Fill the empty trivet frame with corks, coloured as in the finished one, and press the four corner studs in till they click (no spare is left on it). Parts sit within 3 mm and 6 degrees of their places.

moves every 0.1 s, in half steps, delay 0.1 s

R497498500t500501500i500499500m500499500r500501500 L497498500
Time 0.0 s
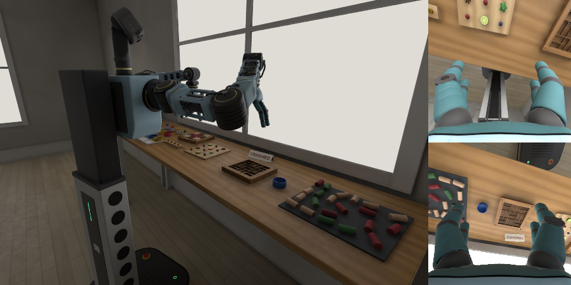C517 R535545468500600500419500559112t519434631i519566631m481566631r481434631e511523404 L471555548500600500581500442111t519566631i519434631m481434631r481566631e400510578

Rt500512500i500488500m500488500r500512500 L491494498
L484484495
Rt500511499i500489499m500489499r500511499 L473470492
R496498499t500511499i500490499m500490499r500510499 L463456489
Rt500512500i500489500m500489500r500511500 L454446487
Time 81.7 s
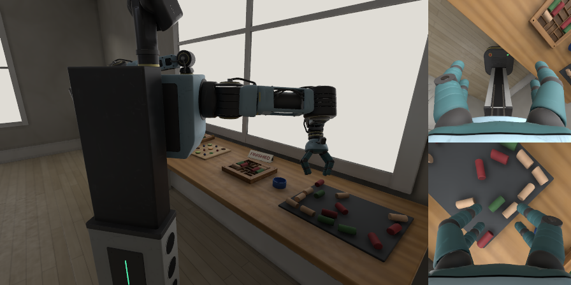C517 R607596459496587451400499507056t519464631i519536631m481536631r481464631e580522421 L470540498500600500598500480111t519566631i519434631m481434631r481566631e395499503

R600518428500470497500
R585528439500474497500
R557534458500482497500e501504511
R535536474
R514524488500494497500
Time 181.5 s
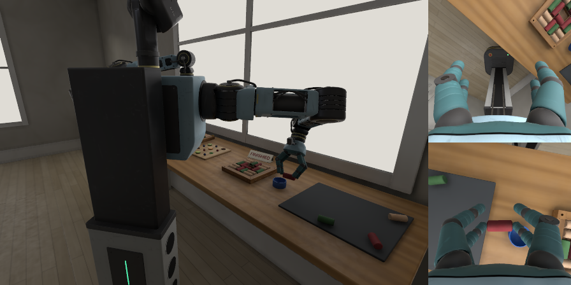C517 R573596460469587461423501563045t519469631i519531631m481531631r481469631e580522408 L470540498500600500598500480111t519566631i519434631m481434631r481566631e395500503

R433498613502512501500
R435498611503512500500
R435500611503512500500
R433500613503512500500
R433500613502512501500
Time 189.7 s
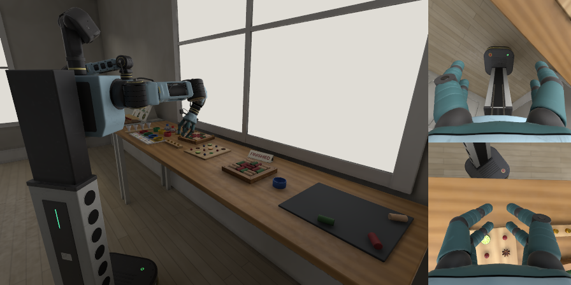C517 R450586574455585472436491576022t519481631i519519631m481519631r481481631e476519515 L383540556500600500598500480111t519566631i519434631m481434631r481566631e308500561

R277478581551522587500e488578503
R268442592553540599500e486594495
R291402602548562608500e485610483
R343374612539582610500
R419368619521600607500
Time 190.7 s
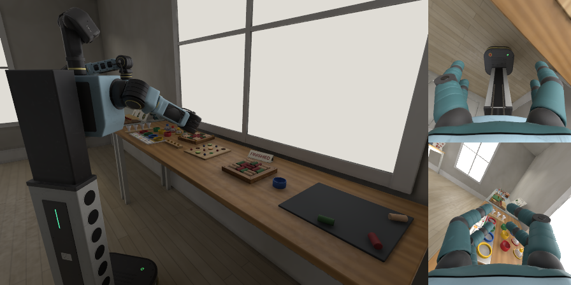C517 R404558618436492577569450552022t519481631i519519631m481519631r481481631e470557506 L383540556500600500598500480111t519566631i519434631m481434631r481566631e308500561

R640602482433572542500e471572422
R612606460436552531500e474558429
R582592452446538524500e478542443
R556568457459524517500e483530459
R532540472475514509500
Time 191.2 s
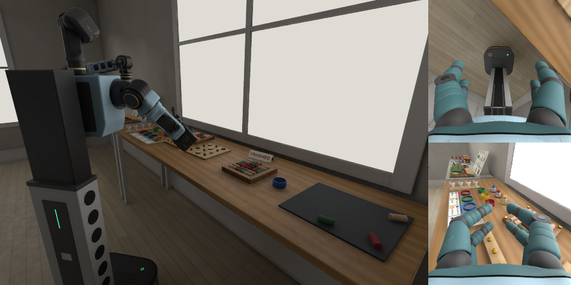C517 R434579615481524595598496520022t519481631i519519631m481519631r481481631e465571488 L383540556500600500598500480111t519566631i519434631m481434631r481566631e308500561

R514518485
R502506494496504502500
hold
hold
hold
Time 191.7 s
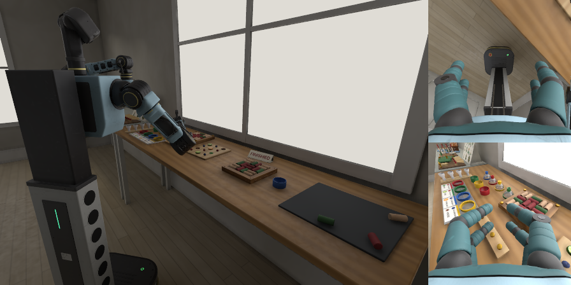C517 R437583613485531594599500516022t519481631i519519631m481519631r481481631e464573487 L383540556500600500598500480111t519566631i519434631m481434631r481566631e308500561

R498512499501504498500
R497528498501510498500
R497552498501518498500
R497568498500524500500
R497580498500528500500
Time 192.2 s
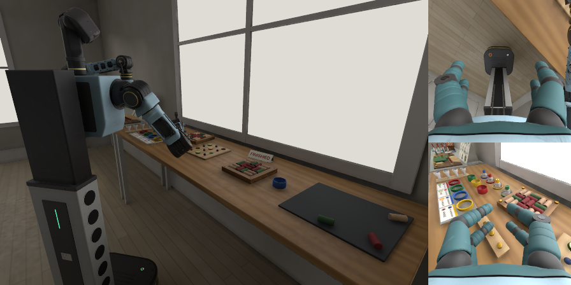C517 R437587613490530595599500511022t519481631i519519631m481519631r481481631e459576486 L383540556500600500598500480111t519566631i519434631m481434631r481566631e308500561

R497580498500530500500
R495570496500526500500
R495554496498520499500
R497532498
hold
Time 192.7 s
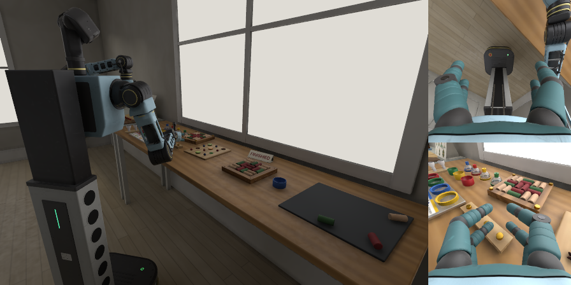C517 R437603613507531595600500492022t519481631i519519631m481519631r481481631e438585484 L383540556500600500598500480111t519566631i519434631m481434631r481566631e308500561

hold
hold
R499500494
R497504490502500501500
R497510490
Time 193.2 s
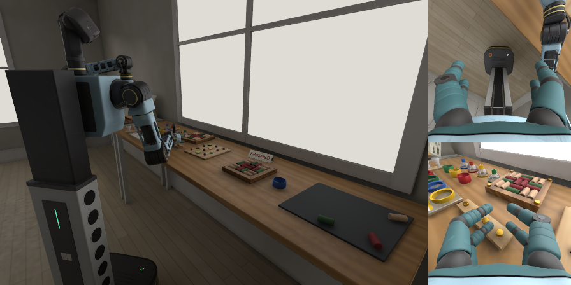C517 R437606612509531595600500490022t519481631i519519631m481519631r481481631e435586483 L383540556500600500598500480111t519566631i519434631m481434631r481566631e308500561

R498514493i500499499m500499499r500501499
R500516497t500503499i500494498m500494498r500506498
R500516497t500502500i500498500m500498500r500502500
R500514497t500502500i500496499m500496499r500504499
R500510497t500505499i500492498m500492498r500508498
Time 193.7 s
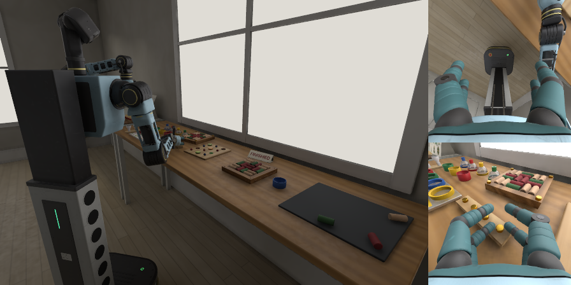C517 R437609612509531595600500490017t519483630i519516630m481516630r481484630e434586483 L383540556500600500598500480111t519566631i519434631m481434631r481566631e308500561

R498506499t500500501i500501501m500501501r500499501
Ri500503501r500497501
Rm500503501
Rt500499500m500503501r500497501
Rt500501499i500499500m500501500r500499500
Rt500505499i500495499m500495499r500505499
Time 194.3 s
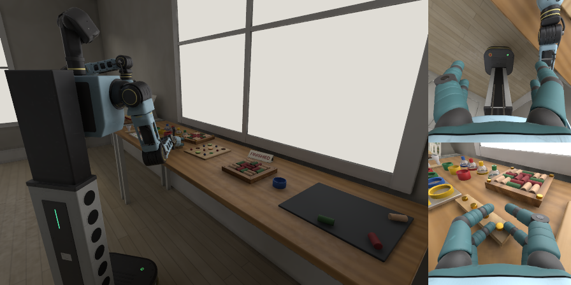C517 R437609612509530595600500490016t519484631i519516631m481515631r481484631e433586483 L383540556500600500598500480111t519566631i519434631m481434631r481566631e308500561

Rt500507498i500490497m500490497r500510497
Rt500508497i500488495m500487495r500513495
Ri500491496
hold
hold
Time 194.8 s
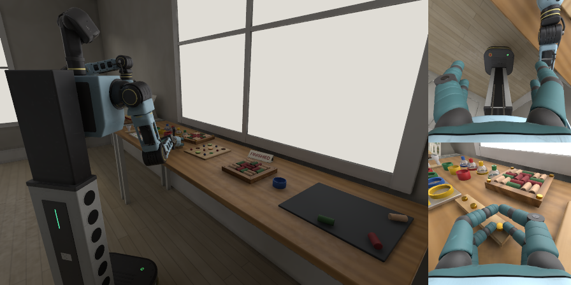C517 R437609612509530595600500490000t519492628i519506627m481513630r481487630e433586483 L383540556500600500598500480111t519566631i519434631m481434631r481566631e308500561

Rt500496502i500506502m500498499r500502499
hold
Rt500498501i500503502m500495499r500504499
Rt500503499i500496499m500490497r500510497
Rt500505498i500493498m500489496r500511496
R501500498t500503499i500495498m500490496r500510496
R498494499t500495502i500506503m500500501r500500501
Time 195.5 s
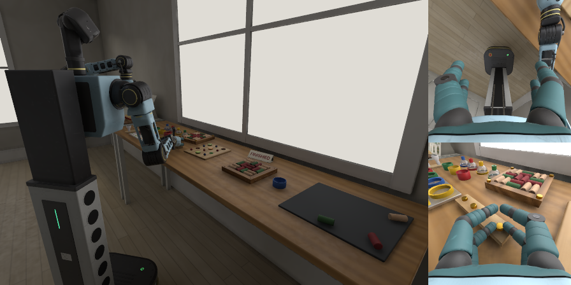C517 R437609612509530595600500490000t519491629i519507628m481513631r481487630e433586483 L383540556500600500598500480111t519566631i519434631m481434631r481566631e308500561

R498484499t500495502i500507503e509498502
R498470499t500496502r500501501e512496501
R501458496501502498500e516496499
R513444490501506498500e513498493
R530438478501512498500m500498499r500502499
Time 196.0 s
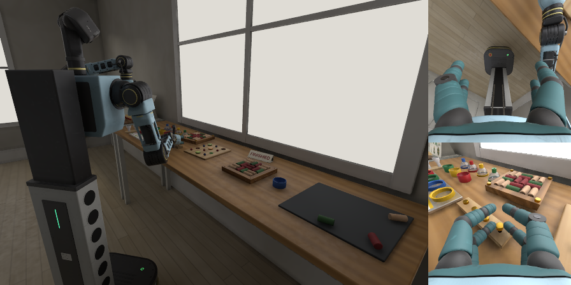C517 R437606612510531595599500490009t519487631i519512631m481515632r481486632e435586483 L383540556500600500598500480111t519566631i519434631m481434631r481566631e308500561

R559442462500520500500
R583456448500530500500m500497499r500503499
R600472438500536500500
R607484433500540500500e474506462
R611492431501540498500m500497499r500503499
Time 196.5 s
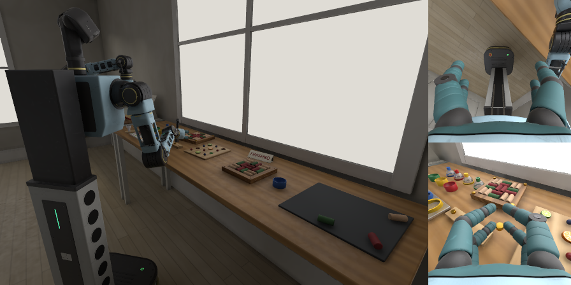C517 R450595603524531592597500475010t519487631i519512631m481514632r481486632e434587477 L383540556500600500598500480111t519566631i519434631m481434631r481566631e308500561

R611498431501540498500
R611500431501540498500m500496499
R611500431500540500500e471502488
R611500431500542500500r500504499e476502495
R611500431500542500500r500504498
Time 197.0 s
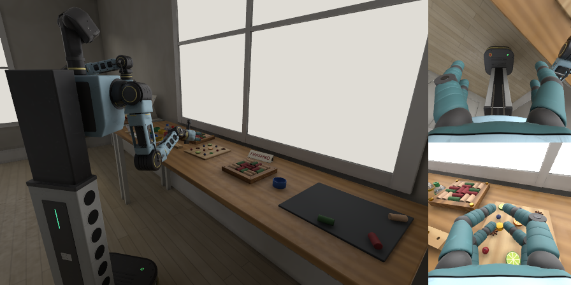C517 R475594589549530582586500448010t519487631i519513631m481514632r481486632e429588470 L383540556500600500598500480111t519566631i519434631m481434631r481566631e308500561

R611500431500542500500m500496498
R611500431500542500500
R611500431500542500500e493500520
R610500433498540499500e500500523
R610498433498540499500r500504499e508500526
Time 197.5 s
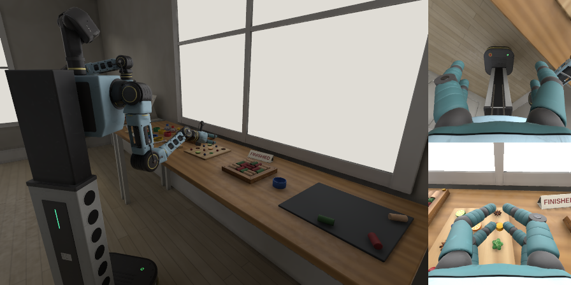C517 R499594574571531564567500426010t519487631i519513631m481514631r481486631e426588471 L383540556500600500598500480111t519566631i519434631m481434631r481566631e308500561

R610498433500540500500m500496499r500505499e510498533
R610500433500542500500m500495499e516498538
R610500433500542500500
R611502431500540500500
R610504433500540500500m500495498r500505498
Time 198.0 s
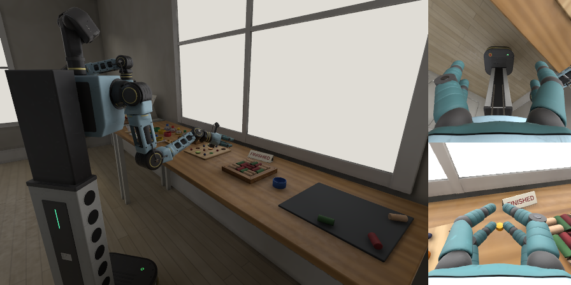C517 R523594559586531540542500409010t519487631i519513631m481514631r481486631e429587477 L383540556500600500598500480111t519566631i519434631m481434631r481566631e308500561

R599510440500536500500e536488542
R583518451500532500500e535488537
R559524462500522500500
R537526475500514500500
R517518488
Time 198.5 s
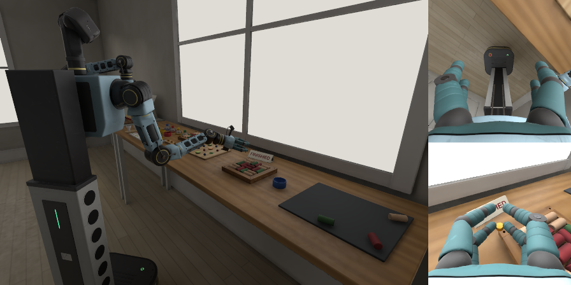C517 R544597546593531518519500402010t519487631i519513631m481514631r481486631e437585484 L383540556500600500598500480111t519566631i519434631m481434631r481566631e308500561

Rm500494498
R500502497r500506498
hold
hold
R498500499
R498506499
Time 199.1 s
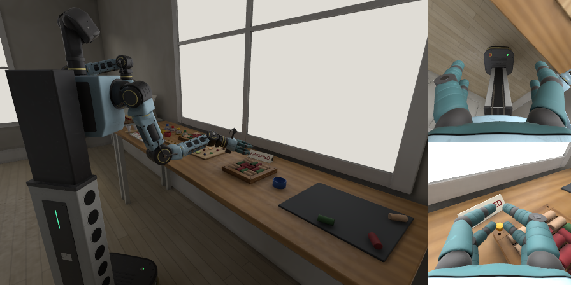C517 R547600545594531515516500401010t519487631i519513631m481514631r481486631e438585485 L383540556500600500598500480111t519566631i519434631m481434631r481566631e308500561

R497510500
R497512500
R498512499
R498512499498500499500
R498512499
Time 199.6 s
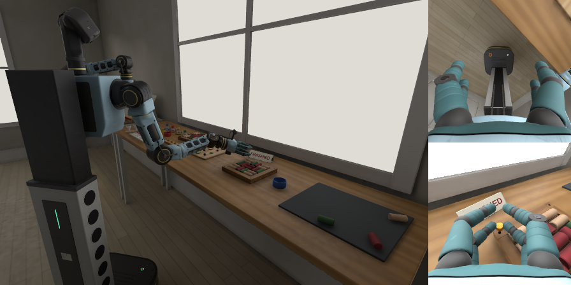C517 R547602545594531515516500401010t519487631i519513631m481514631r481486631e438585486 L383540556500600500598500480111t519566631i519434631m481434631r481566631e308500561

R498512499
R497510498m500493498
R497510498
R497510498
Rr500507498
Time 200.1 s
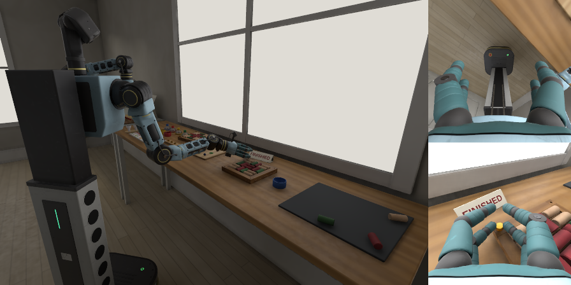C517 R547605545594531515516499401010t519487631i519513631m481513631r481486631e437585486 L383540556500600500598500480111t519566631i519434631m481434631r481566631e308500561

R498502499r500507497
hold
R498498499
Rm500493497
hold
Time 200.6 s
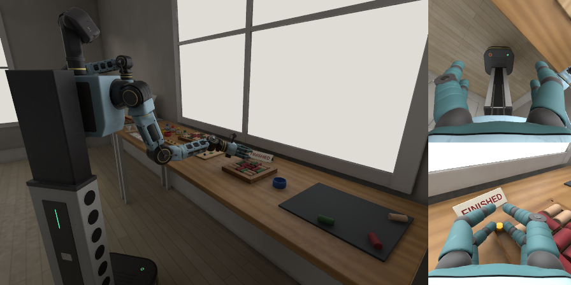C517 R547606545594531515516499401010t519487631i519513631m481513631r481487631e437585486 L383540556500600500598500480111t519566631i519434631m481434631r481566631e308500561

Rt500499500i500502500m500495497r500506497
Rt500496500i500505501m500499498r500502498
Rt500496500i500505500r500501498
Rm500500498
Rm500500499r500500499
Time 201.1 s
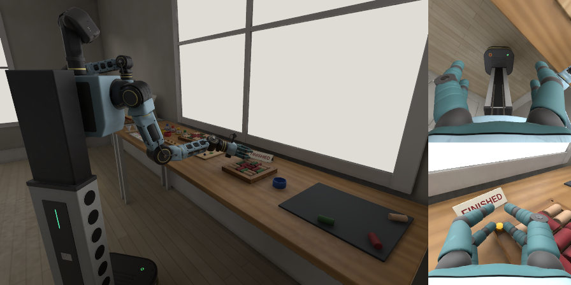C517 R547606545594531515516499401016t519484631i519516631m481514630r481486630e438585486 L383540556500600500598500480111t519566631i519434631m481434631r481566631e308500561

R498496499m500501500
R498492499m500501500r500499500
R498488499m500502500
R498486499m500502501r500498501
R500490500
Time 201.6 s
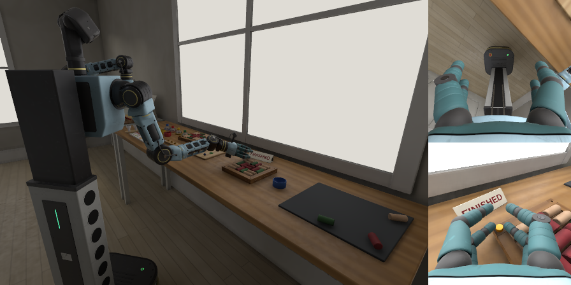C517 R547606545594531515516499401019t519483631i519518631m481515630r481485630e438585486 L383540556500600500598500480111t519566631i519434631m481434631r481566631e308500561

Rm500502501r500498501
Rm500501501
Rt500502500i500499500
R497496498t500505500i500496501m500496501r500504501
Rt500505500i500496500m500495500
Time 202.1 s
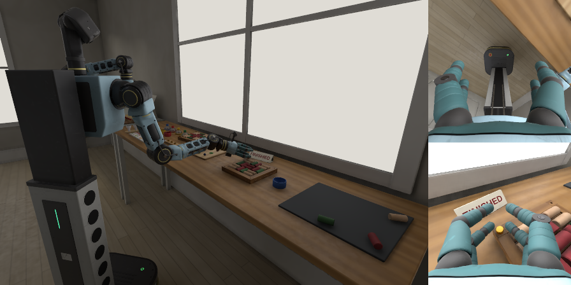C517 R547605545594531515516499401018t519484631i519517631m481518631r481483631e438585486 L383540556500600500598500480111t519566631i519434631m481434631r481566631e308500561

Rt500505500i500495500m500495500r500504500
Rt500505500i500494500m500494500r500506500
R498498499t500505500m500495500r500506500
Rt500505500i500495500m500495500r500505500
Rt500505500i500495500m500494500r500506500
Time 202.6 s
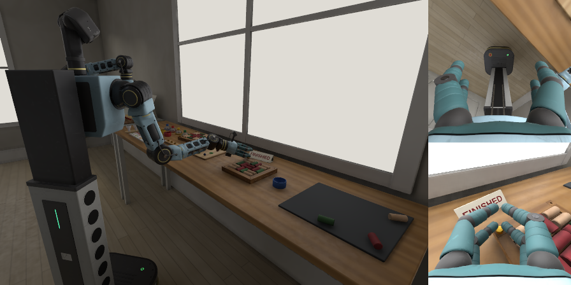C517 R547605545594531515516499401002t519492631i519510631m481510631r481491631e438585486 L383540556500600500598500480111t519566631i519434631m481434631r481566631e308500561

Ri500495500m500495500
Rt500506497i500491496m500491496r500509496
R498500499t500507497i500490496m500491496r500510496
R498506499t500504498i500494497m500495497r500506497
R498512499i500494498m500494498
R497516498m500495498
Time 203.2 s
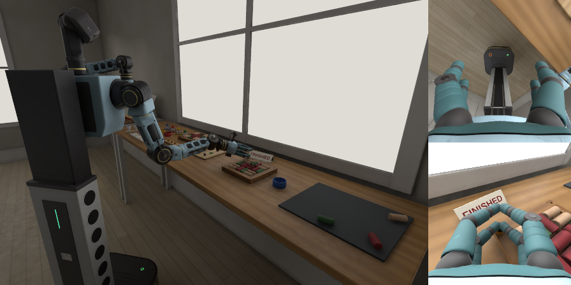C517 R547605545594531515516499401000t519495631i519507631m481506631r481494631e438585486 L383540556500600500598500480111t519566631i519434631m481434631r481566631e308500561

R497518498
R497524498i500494497
R500528497t500503498
R500528497i500495497
R500528497r500505498
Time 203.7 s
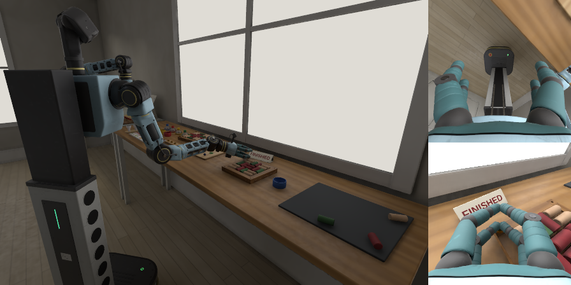C517 R547606545594529515516500401000t519495631i519507631m481506631r481494631e438585487 L382540556500600500598500480111t519566631i519434631m481434631r481566631e308500561

R500520497m500496498r500505498
R500508497t500503499r500504498
R500498497
R498486496t500502499
R497484498i500496498m500496498
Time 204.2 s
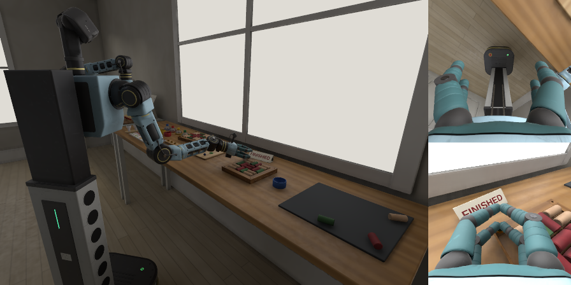C517 R547606545594530515516499401000t519495631i519507631m481507631r481494631e438585487 L383540556500600500598500480111t519566631i519434631m481434631r481566631e308500561

R497484498
Rr500504498
hold
hold
hold
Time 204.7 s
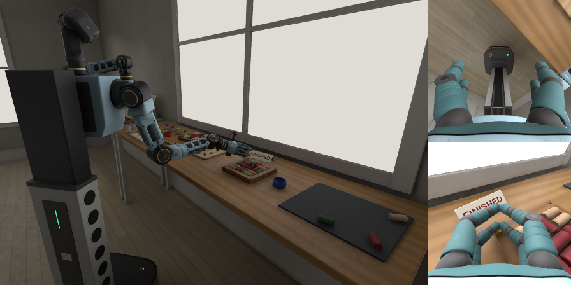C517 R547604545594531515516499401000t519495631i519507631m481507631r481494631e437585486 L383540556500600500598500480111t519566631i519434631m481434631r481566631e308500561

hold
R498482499t500502499m500497498r500503498
R494466501t500497500i500501499m500502499r500498499
R477454510503494500500t500489500i500509500m500510500r500490500e495502491
R453454525503486500500t500485501i500514501m500514501r500486501e483506482
R426462541500476500500i500512501e471510475
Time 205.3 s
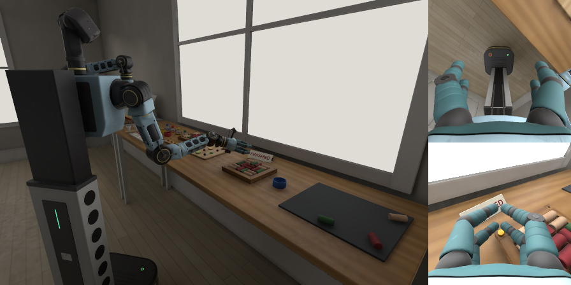C517 R544598547593531518519500402013t519485631i519514631m481514631r481486631e436585485 L383540556500600500598500480111t519566631i519434631m481434631r481566631e308500561

R405472555500470500500t500494500i500507500e462510474
R393484564500466500500i500502500m500502500e459510471
R389492566501464498500t500500499e464508472
R388498568501464498500t500501500r500501500e466506472
R388500568500464500500i500499500e471504475
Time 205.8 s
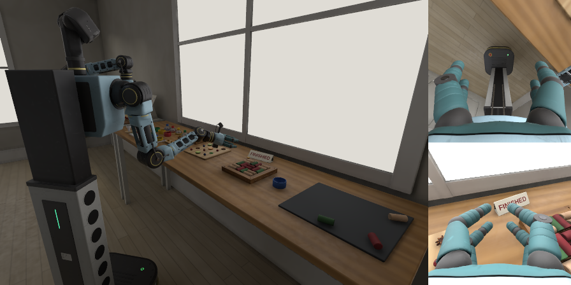C517 R525594559587531537539500408025t519479631i519521631m481520631r481479631e429587480 L383540556500600500598500480111t519566631i519434631m481434631r481566631e308500561

R388500568500464500500e476502479
R388500568500464500500t500501500i500499500m500499500e482502481
R386500569500462500500
R386500569500462500500
R388500568500462500500
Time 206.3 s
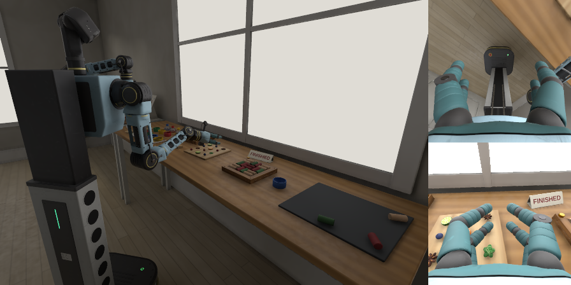C517 R498594577573531561564500423023t519481631i519519631m481519631r481481631e423588475 L383540556500600500598500480111t519566631i519434631m481434631r481566631e308500561

R388500568500462500500e502500497
R388500568500462500500e509500502
R389500569500462500500e512500507
R389500569500462500500e513500513
R389500569502462501500e515498519
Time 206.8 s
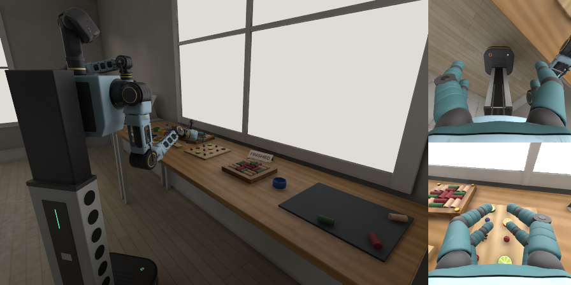C517 R476594591556531577581499441023t519481631i519519631m481519631r481481631e423588475 L383540556500600500598500480111t519566631i519434631m481434631r481566631e308500561

R389500569502464501500e519498525
R389500569500464500500
R389502569500462500500
R389504569500462500500
R389510569500462500500
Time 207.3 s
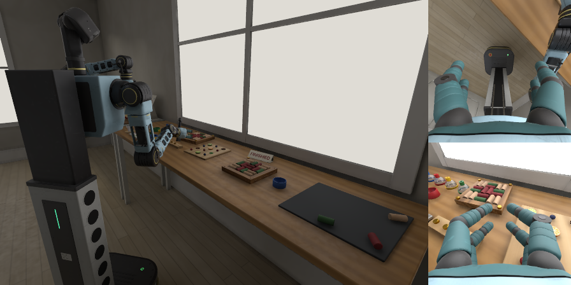C517 R452595606534531589593500464023t519481631i519519631m481519631r481481631e425587481 L383540556500600500598500480111t519566631i519434631m481434631r481566631e308500561

R393518567500464500500e522488550
R408530558500468500500
R427542545500474500500
R454548527500482500500
R473544515
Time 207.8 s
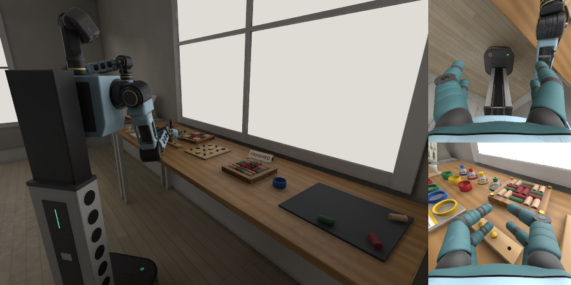C517 R432600620513531594599499486023t519481631i519519631m481519631r481481631e428585490 L383540556500600500598500480111t519566631i519434631m481434631r481566631e308500561

R488530503
R496514499
hold
hold
hold
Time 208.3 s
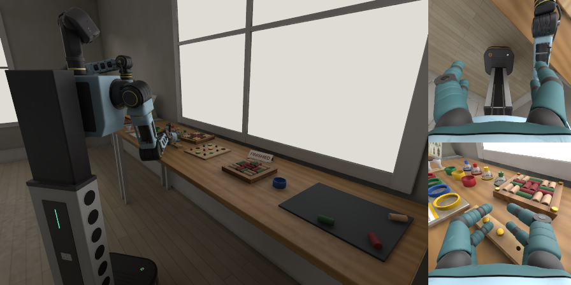C517 R430605621511531595599499489023t519481631i519519631m481519631r481481631e427585492 L383540556500600500598500480111t519566631i519434631m481434631r481566631e308500561

hold
hold
R500498500
hold
R501498498
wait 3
R498506496499500502500
R499514494i500499500m500498500r500502500
R499520494t500504499i500494498m500493498r500507498
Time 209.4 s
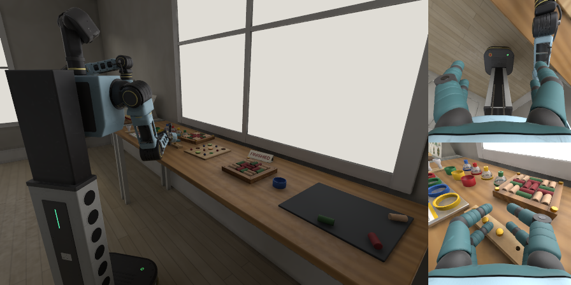C517 R430606621510531594599500489023t519481631i519519631m481519631r481481631e427585492 L383540556500600500598500480111t519566631i519434631m481434631r481566631e308500561

R499518494t500501500i500499500m500499500r500501500
R498516496t500503499i500495498m500495498r500505498
R500512497t500499500i500501500m500501500r500499500
Rt500502499i500496499m500496499r500504499
Rt500505499i500492498m500492498r500508498
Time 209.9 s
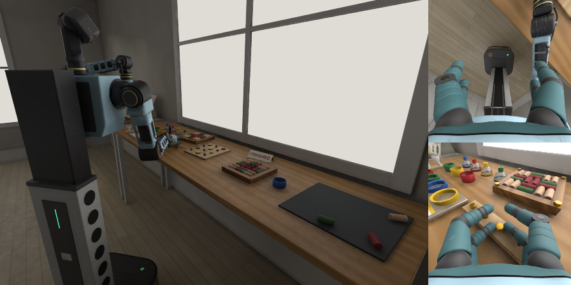C517 R430609620510531595599500489017t519483630i519516630m481515630r481485630e426585492 L383540556500600500598500480111t519566631i519434631m481434631r481566631e308500561

Rt500508498i500489497m500488496r500512496
Rt500503499i500496499m500493498r500507498
Rt500502499i500496499m500491497r500509497
Rt500501499i500498499m500491496r500510496
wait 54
R500494497
R498484499t500499501i500501500m500492497r500508497
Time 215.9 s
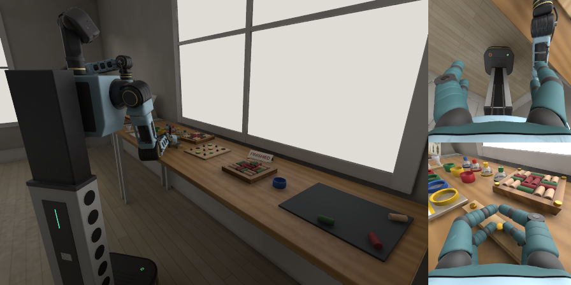C517 R430610620510531595599500489000t519490628i519506627m481513630r481487630e426585492 L383540556500600500598500480111t519566631i519434631m481434631r481566631e308500561

R498468499t500498501i500502501m500494498r500507498
R501456496i500503501m500495498r500506498
R511444483501504498500i500503501r500505498e517502488
R526438467501508498500t500499501i500503501m500496499
R546444440500516500500t500499501r500505498
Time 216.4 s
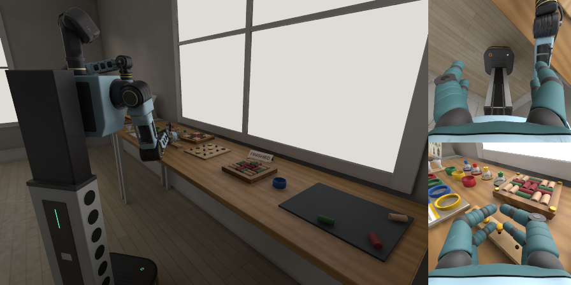C517 R430603620511531594599500489004t519488629i519508628m481513630r481486630e428585491 L383540556500600500598500480111t519566631i519434631m481434631r481566631e308500561

R563456418502524501500i500502501
R576472402500530500500t500499500r500504499
R582484397501532498500e478510417
R586494395501532498500m500496499
R586498395501532498500
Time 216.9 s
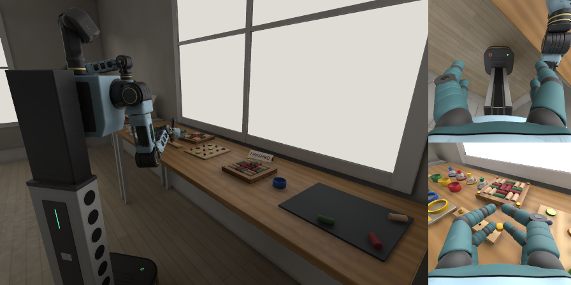C517 R443594603526531591596500473008t519487630i519510629m481514630r481486630e427588476 L383540556500600500598500480111t519566631i519434631m481434631r481566631e308500561

R586500395500532500500
R584500393500534500500
R584500393500534500500i500501500e466490433
R584500393501534498500e468486437
R584500393501532498500
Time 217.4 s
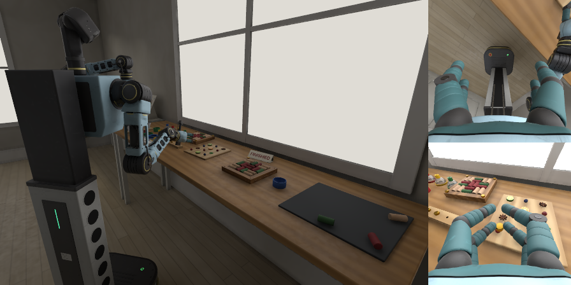C517 R462594580546531583588500452008t519487630i519511629m481514630r481486630e421587460 L383540556500600500598500480111t519566631i519434631m481434631r481566631e308500561

R584500393501532498500
R584500393498534499500
R584500393498534499500e468484463
R584500393498534499500e476484466
R586500395500532500500
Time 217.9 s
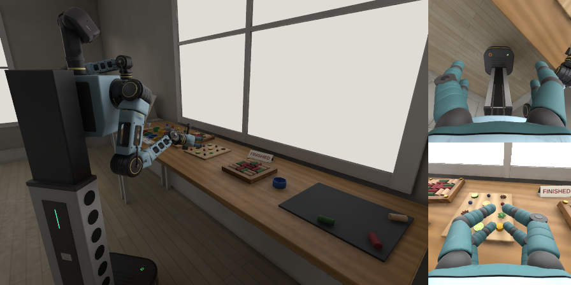C517 R480594557564531570574500433009t519487630i519511629m481514630r481486630e415583448 L383540556500600500598500480111t519566631i519434631m481434631r481566631e308500561

R587500393501532498500
R586502392500534500500
R584504393500534500500e483490487
R583506395498534499500e490494490
R576512404498530499500e494496495
